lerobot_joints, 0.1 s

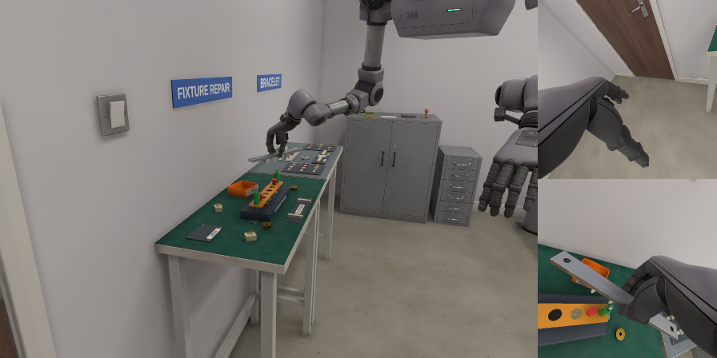R joints -20 11 104 -27 -83 92, 287 -434 168, 0 0 -100, 10 -100 0, 20, tips 14 30 124, 22 65 125, 5 65 125, -12 42 56, -28 40 51. L joints -20 22 121 13 -63 12, 381 348 240, 0 0 -100, -100 0 0, 96, tips 15 12 123, 26 -105 124, 5 -106 125, -16 -106 122, -40 -102 103. Torso joints 714. Base. Camera 1115 560 476, -59 -75 -30, -78 62 1
{"right_j1.pos": -20.2, "right_j2.pos": 11.4, "right_j3.pos": 104.0, "right_j4.pos": -26.6, "right_j5.pos": -83.1, "right_j6.pos": 91.6, "right_grip.pos": 21, "right_thumb_x.pos": 14.1, "right_thumb_y.pos": 30.2, "right_thumb_z.pos": 124.1, "right_index_x.pos": 22.1, "right_index_y.pos": 65.0, "right_index_z.pos": 125.3, "right_middle_x.pos": 5.0, "right_middle_y.pos": 65.1, "right_middle_z.pos": 125.3, "right_ring_x.pos": -11.7, "right_ring_y.pos": 42.1, "right_ring_z.pos": 56.2, "right_little_x.pos": -27.6, "right_little_y.pos": 39.6, "right_little_z.pos": 50.9, "left_j1.pos": -19.8, "left_j2.pos": 21.9, "left_j3.pos": 121.0, "left_j4.pos": 13.4, "left_j5.pos": -62.9, "left_j6.pos": 12.5, "left_grip.pos": 100, "left_thumb_x.pos": 15.0, "left_thumb_y.pos": 12.0, "left_thumb_z.pos": 123.1, "left_index_x.pos": 25.9, "left_index_y.pos": -105.4, "left_index_z.pos": 124.4, "left_middle_x.pos": 5.0, "left_middle_y.pos": -106.2, "left_middle_z.pos": 125.3, "left_ring_x.pos": -16.1, "left_ring_y.pos": -106.3, "left_ring_z.pos": 121.7, "left_little_x.pos": -39.7, "left_little_y.pos": -102.0, "left_little_z.pos": 103.2, "t1.pos": 714.3, "forward.pos": 0.0, "left.pos": 0.0, "turn_left.pos": 0.0}

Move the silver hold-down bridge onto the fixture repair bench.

{"right_j1.pos": -23.2, "right_j2.pos": 15.4, "right_j3.pos": 104.9, "right_j4.pos": -22.3, "right_j5.pos": -87.7, "right_j6.pos": 101.5, "right_grip.pos": 5, "right_thumb_x.pos": 18.6, "right_thumb_y.pos": 63.6, "right_thumb_z.pos": 109.2, "right_index_x.pos": 21.1, "right_index_y.pos": 47.0, "right_index_z.pos": 119.2, "right_middle_x.pos": 5.0, "right_middle_y.pos": 47.0, "right_middle_z.pos": 117.3, "right_ring_x.pos": -11.6, "right_ring_y.pos": 43.5, "right_ring_z.pos": 55.5, "right_little_x.pos": -27.3, "right_little_y.pos": 39.5, "right_little_z.pos": 50.9, "left_j1.pos": -19.8, "left_j2.pos": 21.8, "left_j3.pos": 121.0, "left_j4.pos": 13.2, "left_j5.pos": -63.0, "left_j6.pos": 12.4, "left_grip.pos": 100, "left_thumb_x.pos": 15.0, "left_thumb_y.pos": 12.0, "left_thumb_z.pos": 123.1, "left_index_x.pos": 25.9, "left_index_y.pos": -105.4, "left_index_z.pos": 124.4, "left_middle_x.pos": 5.0, "left_middle_y.pos": -106.2, "left_middle_z.pos": 125.3, "left_ring_x.pos": -16.1, "left_ring_y.pos": -106.3, "left_ring_z.pos": 121.7, "left_little_x.pos": -39.7, "left_little_y.pos": -102.0, "left_little_z.pos": 103.2, "t1.pos": 714.4, "forward.pos": 0.1, "left.pos": 0.0, "turn_left.pos": 0.0}
